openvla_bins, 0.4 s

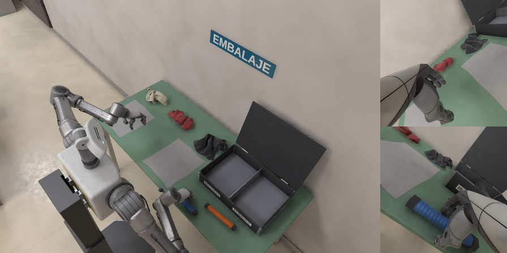R -48 454 1709, -3 66 75, 73 -50 47, 62, tips 12 12 134, 24 89 135, 6 90 135, -11 90 131. L -348 -5 1858, -2 67 75, -78 45 -43, 70, tips 12 -8 134, 24 -94 135, 6 -94 135, -11 -94 131. Base. Camera 1603, 2 -67 -75

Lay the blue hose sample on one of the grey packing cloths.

128 130 130 128 129 126 125 129 132 128 128 123 128 128 123 128 128 123 128 128 128 128 128 128 128 171 128 128 128 128 128 128 128 128 128 128 128 128 128 128 128
